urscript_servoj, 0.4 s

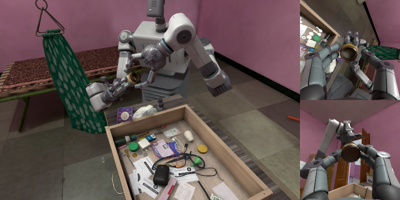R joints 58 -9 -9 82 122 -61 9, 699 89 341, -1 74 67, 98 -11 14, 34, tips 0 -25 144, 12 24 146, -12 27 147. L joints 94 28 -30 96 89 -98 146, 702 108 358, 22 -68 -70, -16 -73 66, 54, tips 0 36 145, 12 -35 147, -12 -35 147. Torso joints 108. Camera 1211 411 673, -74 -34 -58, -41 91 -3
servoj([1.0163, -0.1656, -0.1586, 1.4372, 2.1310, -1.0707, 0.1494]) # right
rq_move(187) # right
set_thumb([0.000, -0.025, 0.144]) # right
set_index([0.012, 0.024, 0.146]) # right
set_middle([-0.012, 0.027, 0.147]) # right
servoj([1.6369, 0.4933, -0.5247, 1.6695, 1.5554, -1.7101, 2.5434]) # left
rq_move(146) # left
set_thumb([0.000, 0.036, 0.145]) # left
set_index([0.012, -0.035, 0.147]) # left
set_middle([-0.012, -0.035, 0.147]) # left
set_torso([0.108])

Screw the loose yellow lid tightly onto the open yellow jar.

rq_move(217) # right
set_thumb([0.000, 0.002, 0.133]) # right
set_index([0.012, 0.002, 0.139]) # right
set_middle([-0.012, 0.002, 0.138]) # right
servoj([1.6938, 0.6029, -0.5395, 1.6428, 1.6511, -1.7861, 2.4367]) # left
rq_move(138) # left
set_thumb([0.000, 0.038, 0.145]) # left
set_index([0.012, -0.036, 0.147]) # left
set_middle([-0.012, -0.037, 0.147]) # left
